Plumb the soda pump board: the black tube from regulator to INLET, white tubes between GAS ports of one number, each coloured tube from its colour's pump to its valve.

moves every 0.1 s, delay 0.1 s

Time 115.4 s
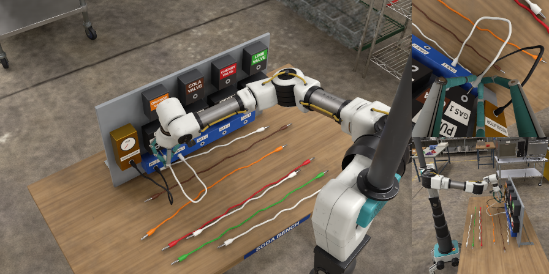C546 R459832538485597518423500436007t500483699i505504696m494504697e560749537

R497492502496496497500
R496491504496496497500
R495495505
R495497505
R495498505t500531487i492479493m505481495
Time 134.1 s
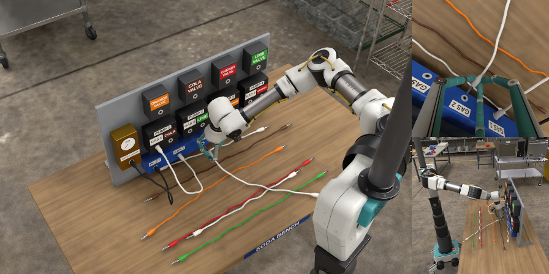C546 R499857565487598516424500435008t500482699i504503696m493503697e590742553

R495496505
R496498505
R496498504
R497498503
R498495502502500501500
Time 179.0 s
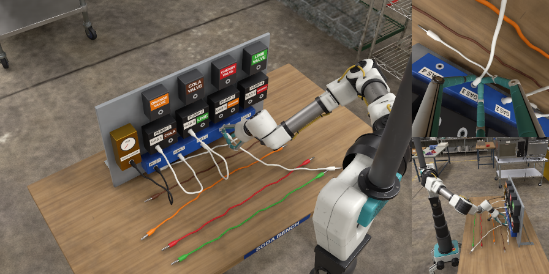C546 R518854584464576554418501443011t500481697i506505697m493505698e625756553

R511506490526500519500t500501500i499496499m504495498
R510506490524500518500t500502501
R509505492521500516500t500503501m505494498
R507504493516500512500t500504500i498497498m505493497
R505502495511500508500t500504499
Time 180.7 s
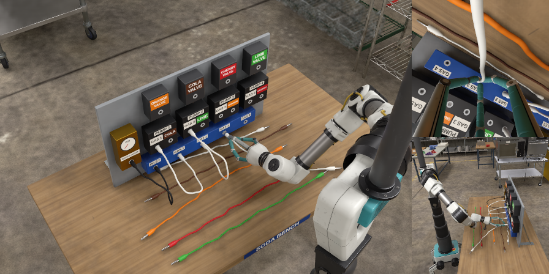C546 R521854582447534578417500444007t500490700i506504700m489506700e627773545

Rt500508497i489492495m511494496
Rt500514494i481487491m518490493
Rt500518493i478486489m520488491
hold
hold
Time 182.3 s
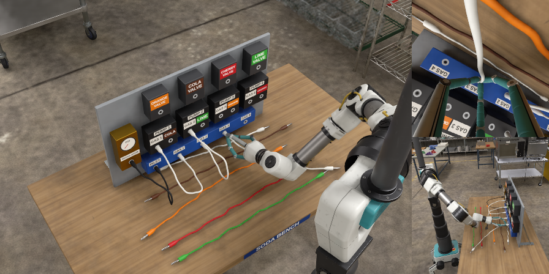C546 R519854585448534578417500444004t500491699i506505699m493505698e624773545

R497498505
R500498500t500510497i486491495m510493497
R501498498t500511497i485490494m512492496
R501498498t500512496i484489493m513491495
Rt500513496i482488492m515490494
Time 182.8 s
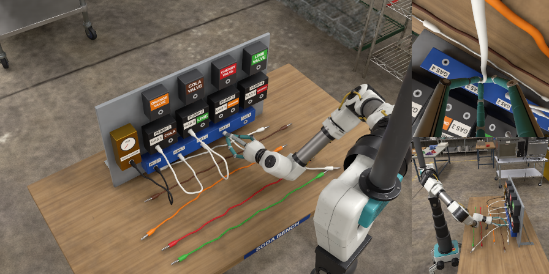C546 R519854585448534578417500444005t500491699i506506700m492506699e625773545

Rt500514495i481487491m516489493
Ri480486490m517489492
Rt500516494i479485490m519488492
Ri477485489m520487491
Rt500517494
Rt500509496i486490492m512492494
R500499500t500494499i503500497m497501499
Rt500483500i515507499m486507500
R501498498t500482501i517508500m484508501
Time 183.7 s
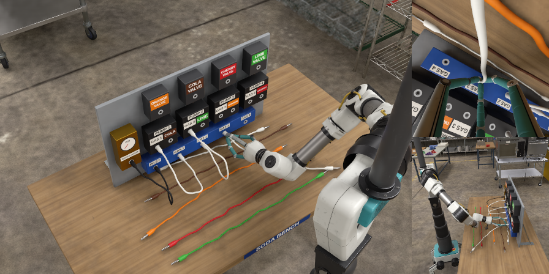C546 R519854585448534578417500444006t500490698i507506699m492506698e625773545

R506496490t500489501
R512493482m496502501
R521488470i501500500
R530483461499502500500i499499500m501499500e523494500
R542479455493509498500t500501500e526492500
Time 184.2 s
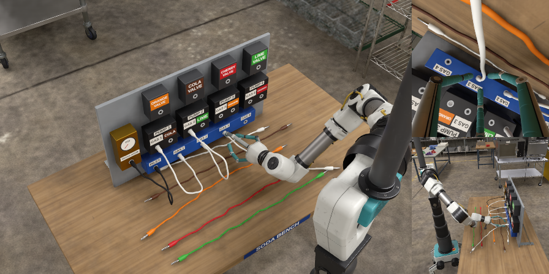C546 R522852582448534578417500445041t500473699i524514699m476514700e628773545

R551476455486518496500e525492500
R556478462480525496500e524492500
R557483471477529497500e522491500
R555488481476531499500
R552492488476532501500
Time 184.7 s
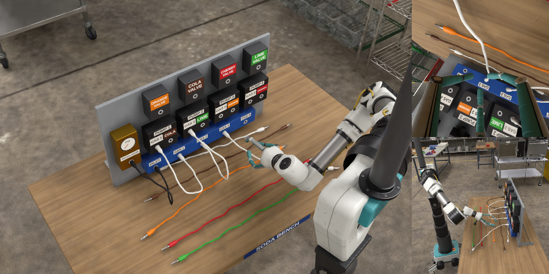C546 R541846566467550580407494465039t500474699i522513699m477513699e637770545

R549494493477533503500
R546496496478534504500
R544496498479534506500
R542497499480535507500
R541497499480535508500
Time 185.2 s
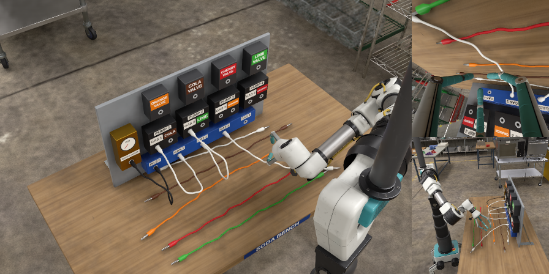C546 R563846562497573568402485512039t500474699i522513699m477513699e645765544

R541498500481535508500e528471501
R541498501481535509500
R541498502482535509500
R542499501482535510500
R544499501482535510500
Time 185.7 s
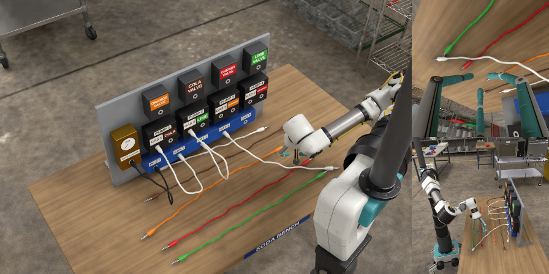C546 R580846561513589544421483559039t500474699i522513699m477513699e656755544

R547501501482535512500
R549502502483535513500
R552507501484534514500
R554511501485532514500
R551518501487528513500
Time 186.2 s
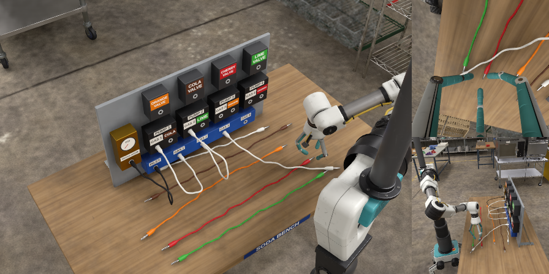C546 R599849559512598515460491591039t500474699i522513699m477513699e672738538

R544524501490522511500
R530526500494515507500
R518524499
R508517498
hold
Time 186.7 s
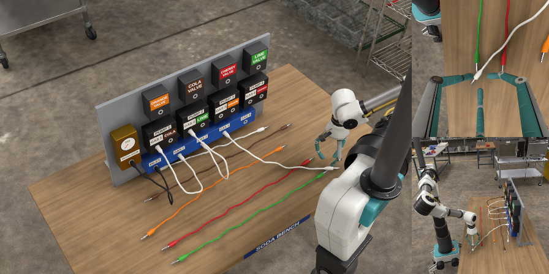C546 R614858558500600501488500599039t500474699i522513699m477513699e680727533

hold
hold
hold
R498499499500506500500t500502500i498499500m502499500
R497499499500511500500t500504500i496498500m504498500
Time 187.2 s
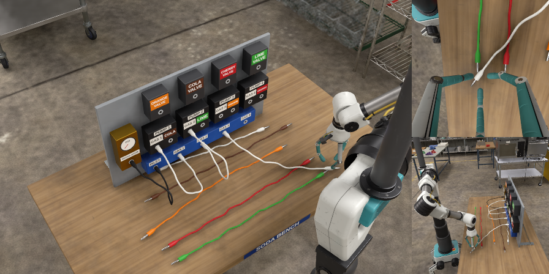C546 R614860558500600500489500599039t500474699i522513699m477513699e680728533

R497500500500511500500t500504500i496498500
R498502499t500500501i499500500m501500500
R499507499t500506499i492495498m508495498
R499512498t500502500i499499500m501499500
R500514498t500507498i492495498m508495498
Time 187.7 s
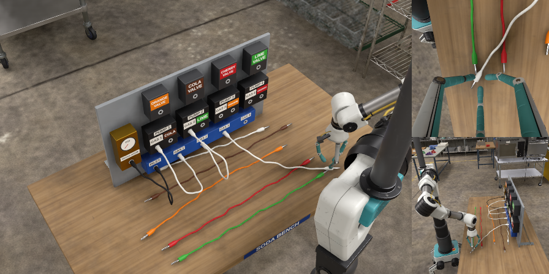C546 R613862559500600500499500600023t500481699i515509698m485509698e679729533

R500513499t500499500i503502501m498502501
R500508504t500498501
R499504508
R499501512
R499501513
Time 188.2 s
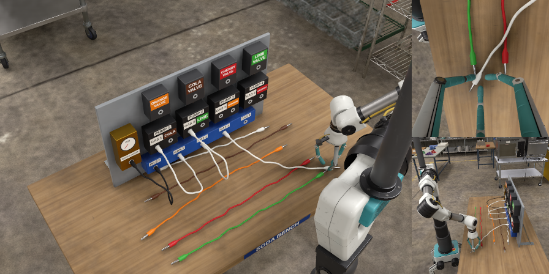C546 R613866560500600500499500600027t500480700i517510699m483510699e678732535

R500502509
R500504504
R500504500
R500504498
hold
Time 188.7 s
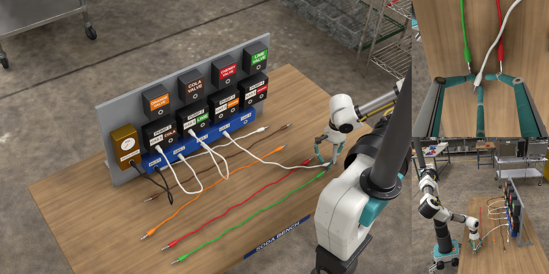C546 R613868563500600500499500600027t500480700i517510699m483510699e677734535

hold
hold
Rt500505500i496498500m503498500
hold
Rt500505500i496498500m503498500
Rt500500499i496498500m499500500
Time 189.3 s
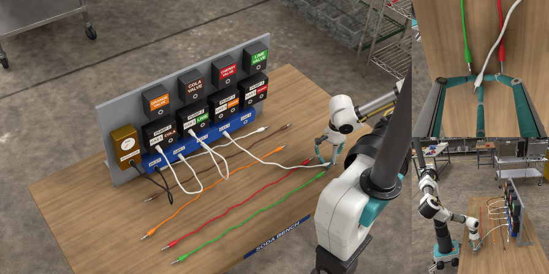C546 R613868563500600500499500600022t500483700i514508699m485510699e677734535

Ri496498500
Ri496498500
Ri496498500
Rt500499500i496497500
Rt500504499i495496498m506496498
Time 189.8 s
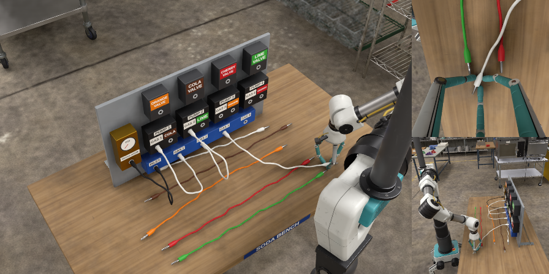C546 R613868563500600500499500600020t500482699i510506699m484509699e677734535

Rt500515495i484490492m518490493
Rt500524491i475485487m527484488
Rt500525490i477483487
R500497499t500526490i479481488m516486492
R500494499t500524491i481480489m520485490
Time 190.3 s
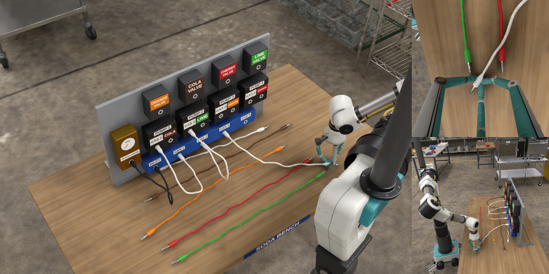C546 R613868563500600500499500600007t500484698i502506697m495506696e677734535

R500490499i482480489
R500485498t500523492i482479489
R499482498
R499480498
R499482499i476483486
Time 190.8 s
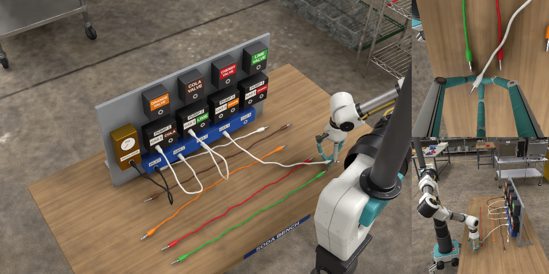C546 R613864563500600500499500600007t500483698i503505698m496505696e678732535

hold
hold
hold
hold
hold
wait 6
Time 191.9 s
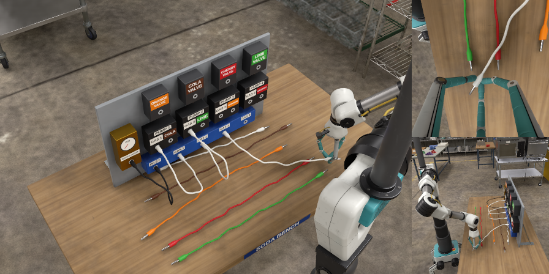C546 R613861563500600500499500600007t500484698i503505697m495505696e679730534

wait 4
R493492498
R484485498500499500500
R468478498500493500500
R454475498500485499500
R444474498501475498500
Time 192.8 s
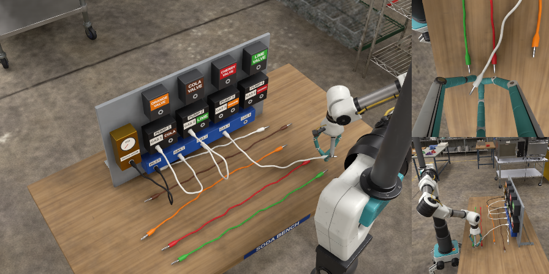C546 R608857563500600500496500600007t500484698i503505697m495505696e678730534

R439474499501468497500
R440476498502463496500e466528519
R443478497502460496500
R446480498502459496500
R450481497503459496500
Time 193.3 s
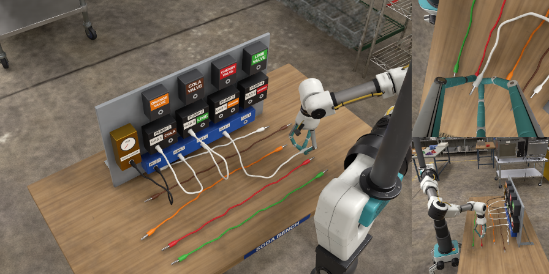C546 R585848564504600503452500588007t500484698i503505697m495505696e667741541

R452483497503459497500
R454483497504459497500
R455483498504458498500
R455484498504458498500
R455484498504459498500e469507509
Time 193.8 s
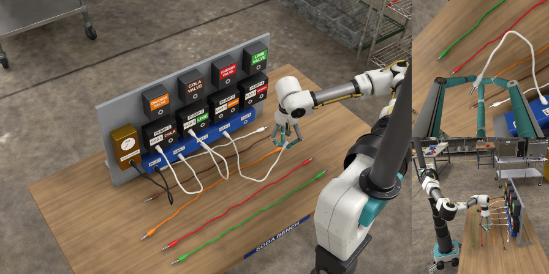C546 R566841564505599509413500549007t500484698i503505697m495505696e653749547

R455484498504459499500e470506508
R455484498504459499500e471503508
R454485499505458500500e473502507
R452485501505458501500
R450485503505459501500
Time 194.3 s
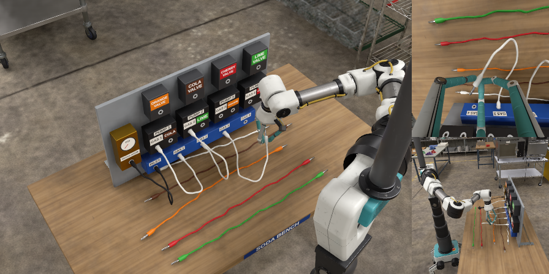C546 R548836565499599516400500495007t500484698i503505697m495505696e641751551

R447486506504460501500
R444487511504461501500
R445491516503466502500
R450495521503473502500
R461499521502482502500
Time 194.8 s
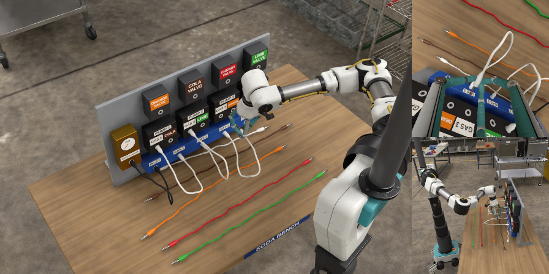C546 R527832570489598518416500446007t500484698i503505697m495505696e627752553

R472501519
R484502512
hold
hold
hold
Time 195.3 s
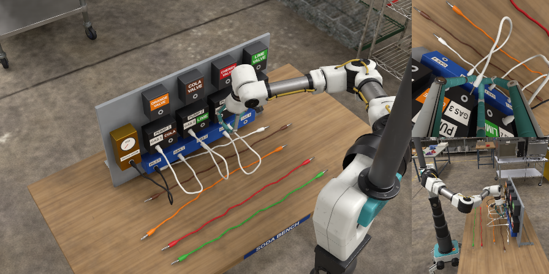C546 R518832577486597517423500436007t500484698i503505697m495505696e619753554

hold
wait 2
R498496501500507500500
R495494504500514500500
R493494506500514500500
R493495506e489496501
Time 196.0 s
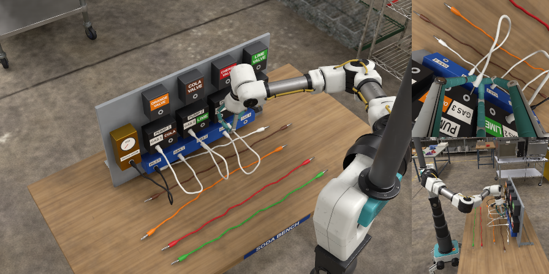C546 R517832578487597519418500442007t500484698i503505697m496505696e618753554

R495497506e492497501
R496497505
R496498504
R497498503
R498496501501500501500
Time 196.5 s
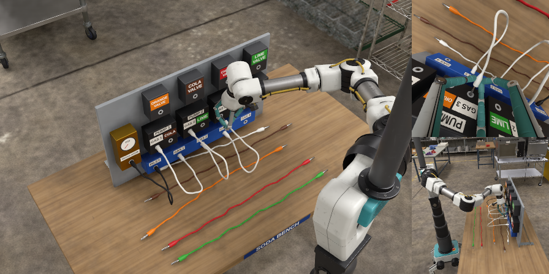C546 R515831581488597519415500447007t500484698i503505697m496506696e615753554

R499495499502500501500
R500493498504500502500
R500492498504500503500
R500492499504500503500
R500492499504500503500
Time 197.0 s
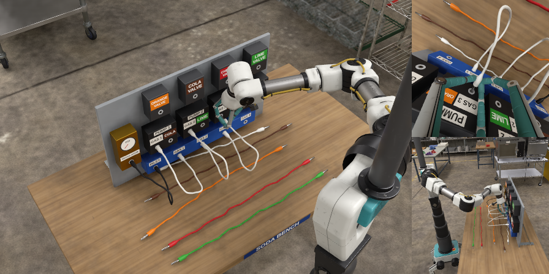C546 R515829581486596523415500447007t500484698i502505697m495505696e616753554

R499493499m520486489
R499495499
hold
hold
hold
R499499499t500535485i465476476m532479480
